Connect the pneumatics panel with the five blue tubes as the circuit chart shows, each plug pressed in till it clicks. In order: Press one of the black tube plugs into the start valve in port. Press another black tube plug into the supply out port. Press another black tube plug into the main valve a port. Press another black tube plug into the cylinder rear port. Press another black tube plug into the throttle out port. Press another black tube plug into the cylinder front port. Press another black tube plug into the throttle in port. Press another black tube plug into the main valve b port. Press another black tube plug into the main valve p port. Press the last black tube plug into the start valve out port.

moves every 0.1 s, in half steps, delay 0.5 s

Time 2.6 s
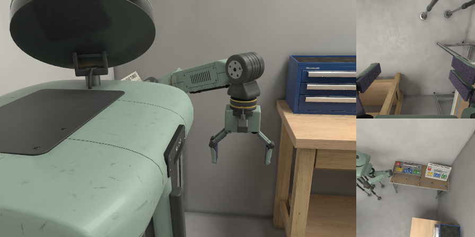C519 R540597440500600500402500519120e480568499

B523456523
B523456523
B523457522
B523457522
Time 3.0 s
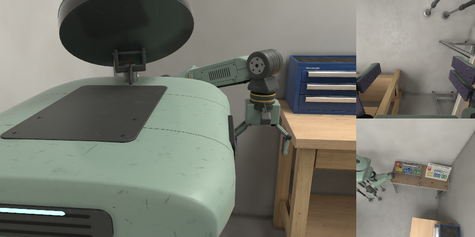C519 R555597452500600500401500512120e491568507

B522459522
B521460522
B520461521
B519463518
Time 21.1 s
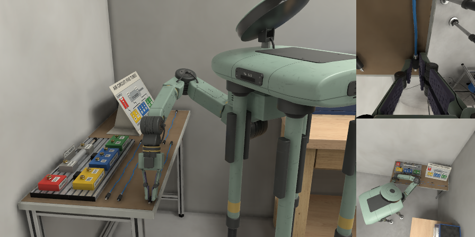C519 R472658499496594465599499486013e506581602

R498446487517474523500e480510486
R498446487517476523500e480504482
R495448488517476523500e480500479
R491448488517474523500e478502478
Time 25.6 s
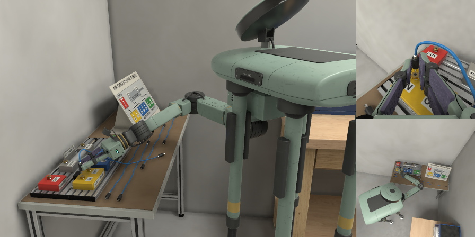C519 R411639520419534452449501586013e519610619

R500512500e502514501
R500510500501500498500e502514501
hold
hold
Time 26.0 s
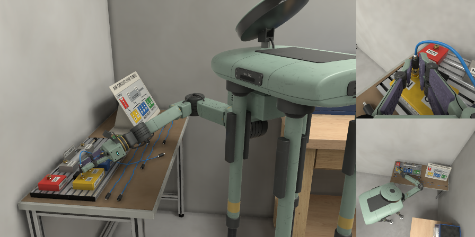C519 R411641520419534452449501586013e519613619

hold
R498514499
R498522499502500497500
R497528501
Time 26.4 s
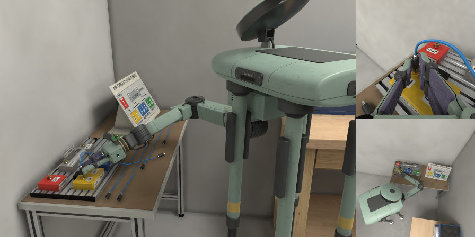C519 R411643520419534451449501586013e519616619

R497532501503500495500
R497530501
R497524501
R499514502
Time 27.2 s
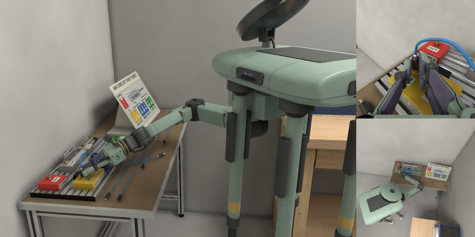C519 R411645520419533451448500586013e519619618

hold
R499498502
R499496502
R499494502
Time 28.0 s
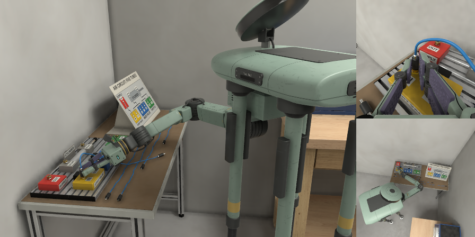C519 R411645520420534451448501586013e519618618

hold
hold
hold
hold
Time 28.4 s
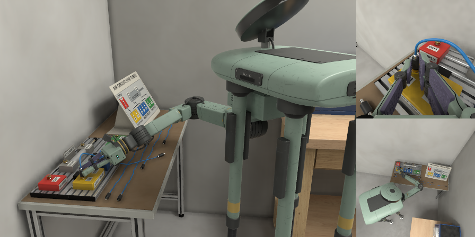C519 R411645520420535451448501586013e519617618

hold
R502500501
R514492508
R530484517e526472515
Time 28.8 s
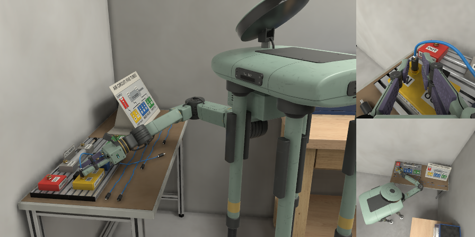C519 R411644521419534452449501586028e519617619

R540476523505498496500
R547470527509498489508
R548472529514496480500e539362504
R550474533519496474500e542334487
R550476533523496472500e542340471
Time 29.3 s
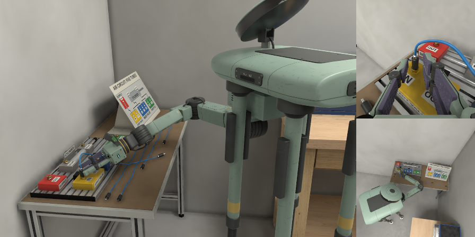C519 R412643521419534452449501586028e520617619

R552480534524494470500e544372467
R550484538521496471500e539430483
R550484538521496471500e530486503
R552488539521494471500e519522515
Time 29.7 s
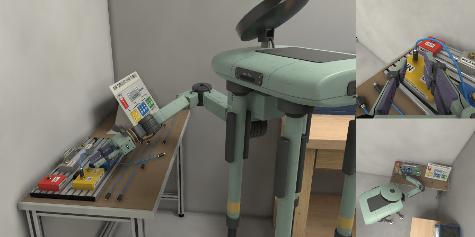C519 R422638527423543453448499585036e528597623

R553490540522494469500e510534519
R552490541522494469500e500536516
R549492544522494469500e496528511
R548494545521494471500e494514503
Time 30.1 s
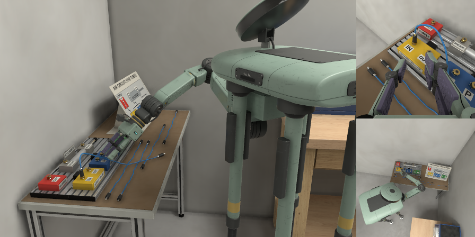C519 R433633535435565460445496584036e538572618

R548494545521494471500e490510501
R547496547522496469500e492498498
R546498549522496469500e489498496
R547498552524496470500e486502497
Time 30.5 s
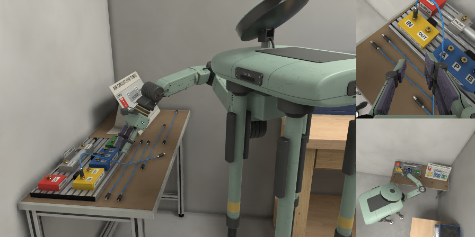C519 R444630544452583471441495581036e541577622

R542498551523496472500
R539500552521494471500
R540502555522494469500
R536506557524496470500
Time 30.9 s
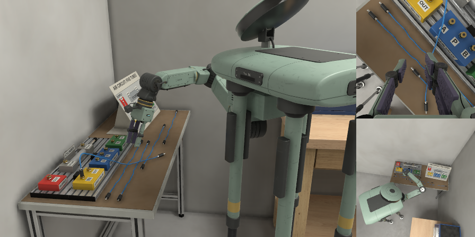C519 R454629554472594483437495578036e541579622

R534510558523496472500
R532516557522496469500
R525522553520496472500
R515530538516496479500
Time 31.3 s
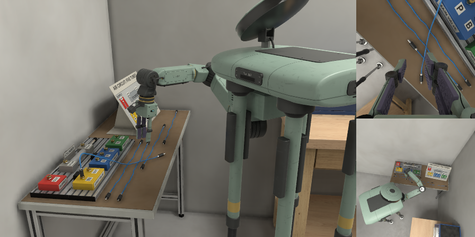C519 R464629566493600499434496575036e539577621

R507530520511498488500
R502518508506498494500
R501506503
hold
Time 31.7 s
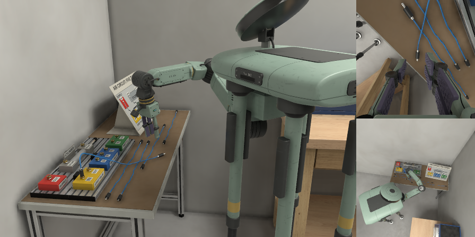C519 R471631578514598515431499572036e538573619

hold
R505522503500502500490
R510544506500504500500
R512560507500506500500
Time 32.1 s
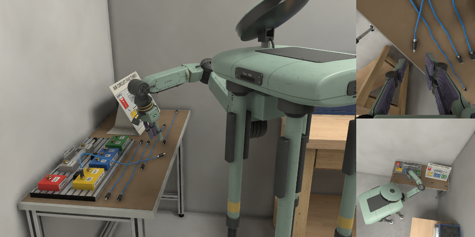C519 R473637584524594524429500571036e535573618

R510566506500506500500
R505558503499506502500
R502548501
R500536500
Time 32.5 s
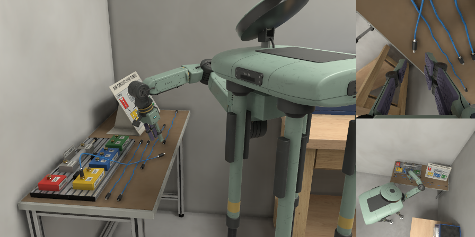C519 R474640585525594524430500571033e535574618

R500526500
R500518500
R500512500
R500506500
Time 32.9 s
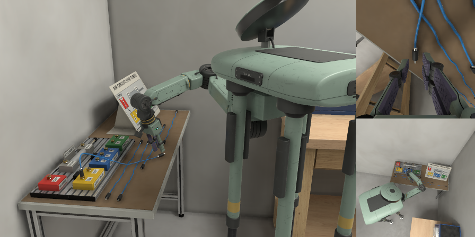C519 R476653586525594523433500574026e535580620

R500506500
hold
R500506500500500500474
hold
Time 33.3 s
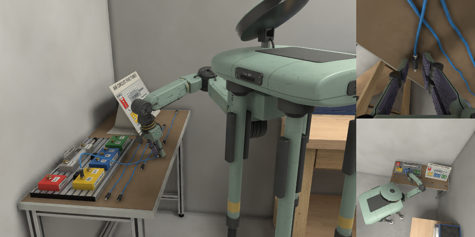C519 R476658586525594523433500574026e534583621

hold
hold
R505504496499500497500
hold
hold
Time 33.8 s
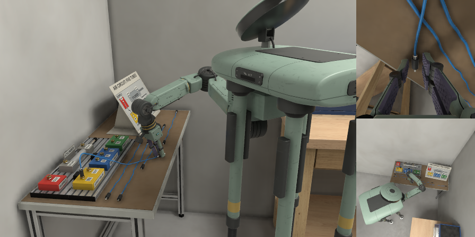C519 R476658586525594523433499574025e534583621

hold
hold
hold
R501484498
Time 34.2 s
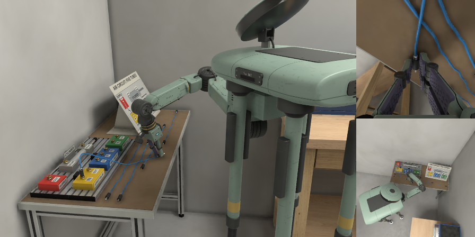C519 R476658586524594524434498575013e534583621

R497462494497500501500
R482434487490502513500
R468418480483502522500
R452424471478502527500
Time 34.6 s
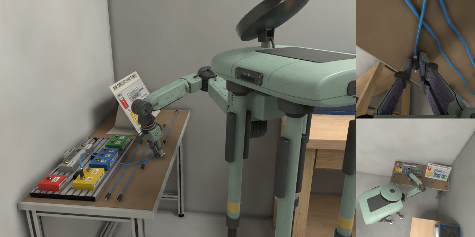C519 R476659586524594524434498575013e534583621

R439436461477502528500
R430448453478502531500
R425460450478504531500
R420470450476504530500
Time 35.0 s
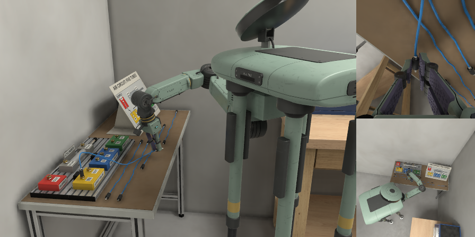C519 R473648584519596519434498575013e536580621

R418474449476502530500
R419480447478502531500
R419484447478502531500
R419488447478504531500
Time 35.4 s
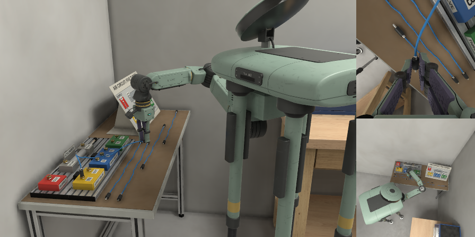C519 R460635575498600502436497576013e538579621

R417492448477504533500e470546499
R415496447477502533500
R417498448478502531500
R418500446478504531500
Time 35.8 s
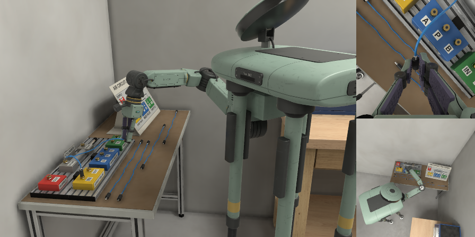C519 R443630563477596485438497578013e533584621

R418502446478504531500
R418504446477504533500
R416508445477502533500
R415512447478502531500
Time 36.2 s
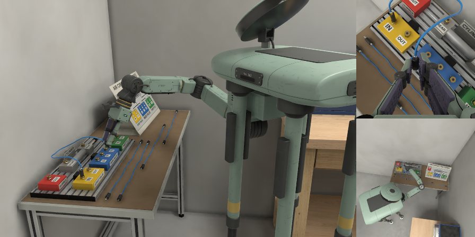C519 R425628552456585470440497580013e526592620

R415514447478504531500
R416520445478504531500
R421524448478504531500
R435528456484504523500
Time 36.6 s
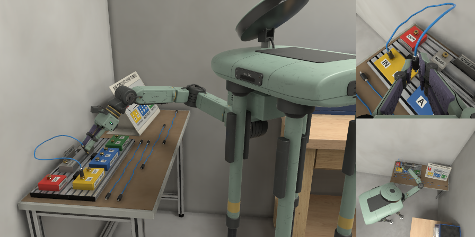C519 R407628540438567459443498582013e518602618

R448532466491502516500
R468528480
R485524489
R496516495
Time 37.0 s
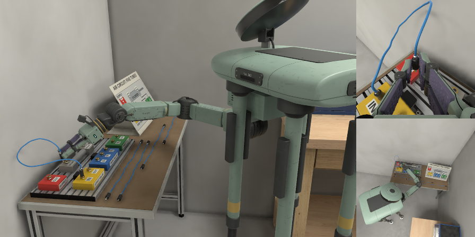C519 R389631528426545451444499583013e508615611

R498508499
hold
hold
R503504499
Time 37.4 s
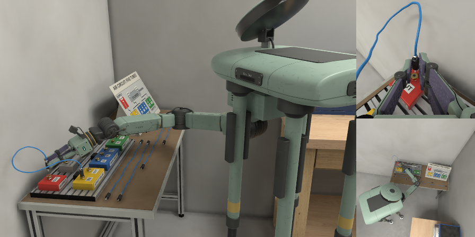C519 R379637522421534449446499584013e502625604

R504508498
R504510498
R501508498
R500508500
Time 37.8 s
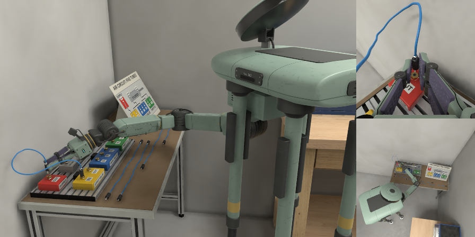C519 R379638522421534449446499584013e502627603

R500510500
R500512500
R500512500
hold
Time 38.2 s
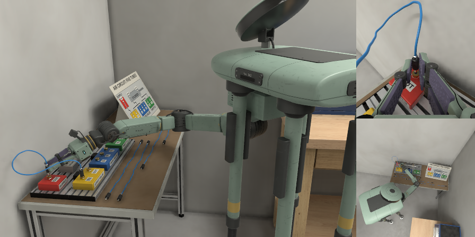C519 R379640521421534449446499584013e502628603

hold
hold
R498514499
R498524499500500496500
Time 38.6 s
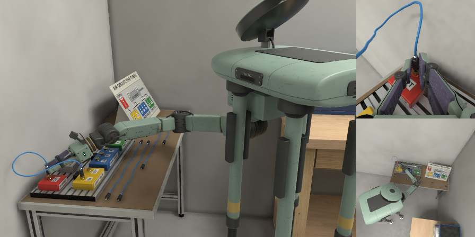C519 R379642521421534449446499584013e502629603

R498530499
R498534499503500495500
R497532498
hold
R498514499503500495500
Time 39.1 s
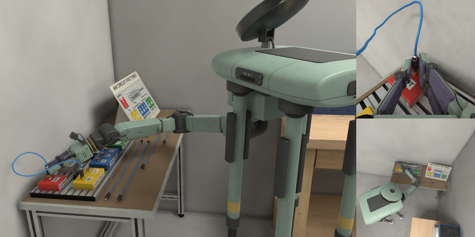C519 R379642521421534449446499584013e502630603

R500506500502500497500
R500504500501500498500
hold
hold
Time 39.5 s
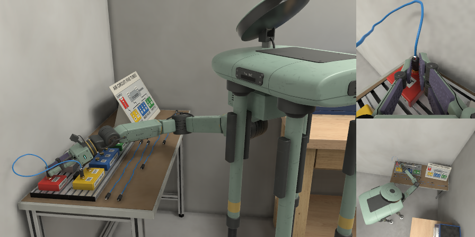C519 R379644521421533449446499584013e502631603

R500500500
R500496500
hold
hold
R500496500
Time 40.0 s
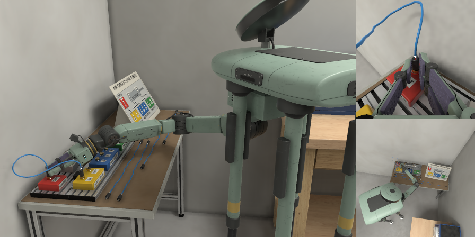C519 R379644521421534449446500584013e502631603

hold
hold
R500496500499500502515
hold
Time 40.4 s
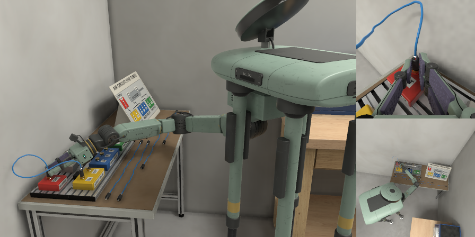C519 R379644521421535449446500584013e502631603

hold
hold
R502502501
R514494508
R527484518
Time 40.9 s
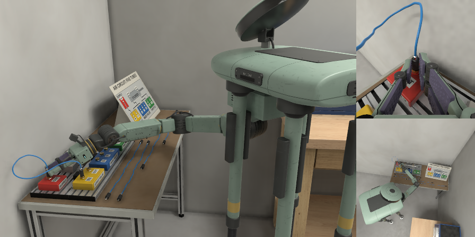C519 R379644521421534449445500584015e502630603

R537478523498504496500
R541476525494510490500
R537478523491516483500
R532480520487522479500
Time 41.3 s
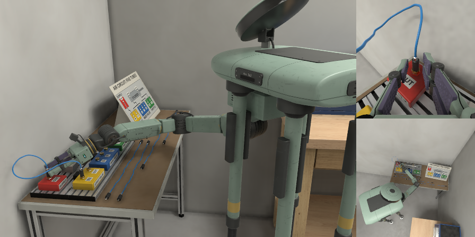C519 R379643521421534449445500584028e502631603

R532482520483526477500
R532484520483526477500
R532484520484526475500
R533486519486524476500e504478509
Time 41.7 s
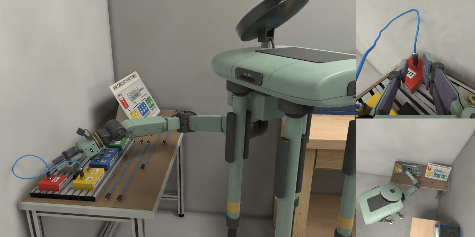C519 R387639526420536451449503586028e508631608

R533486519486524476500e502478508
R535486520484526475500e502482505
R536488518484526475500
R536488518486526476500
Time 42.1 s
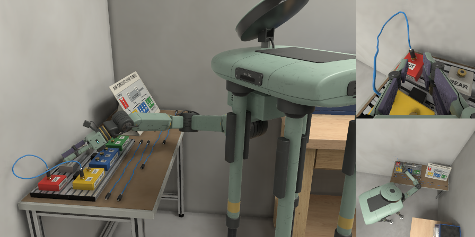C519 R394635531419544461467520592028e511632610

R537490516486524476500
R538490515483524477500
R538492515483526477500
R539492513486526476500
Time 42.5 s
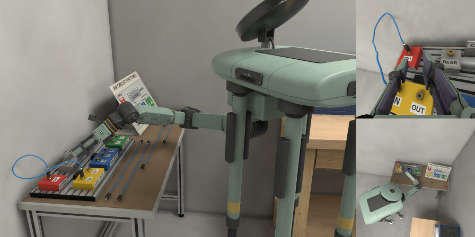C519 R401632535422555471489534593028e512628612

R542494508486524476500
R543496501484524475500
R542498494484526475500
R538500485486526476500
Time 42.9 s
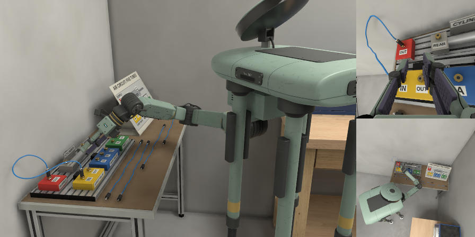C519 R409629539427565478514545588028e512624613

R533504478486524476500
R530506471484524475500
R526506466484524475500
R521508463486526476500
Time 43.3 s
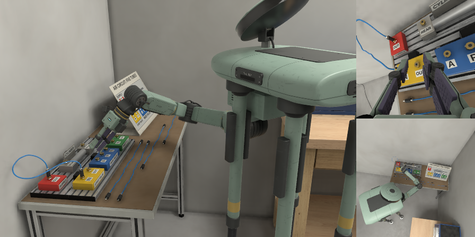C519 R419628541436575483538550578028e512621613

R515510461486524476500
R514510460483524477500
R511510460483526477500
R509512459486526476500e474492474
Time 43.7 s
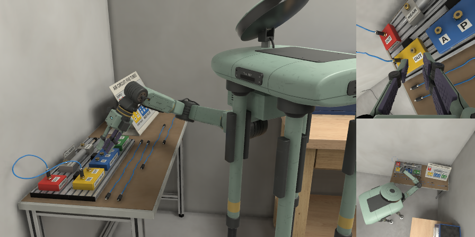C519 R426629537448584485561549563028e507618610

R506512457486524476500e478474478
R506512457485524478500e481482480
R505514459483526477500e481500477
R504518461483524477500e480510475
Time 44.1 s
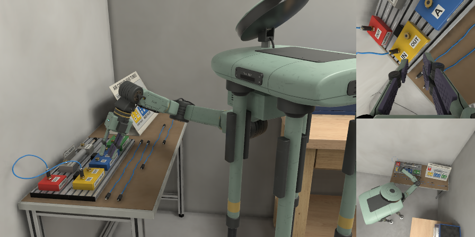C519 R430630529461590484579542544028e501616604

R503520463483524477500e482516476
R500520463485526478500e481518473
R501524466485526478500
R501530470485524478500
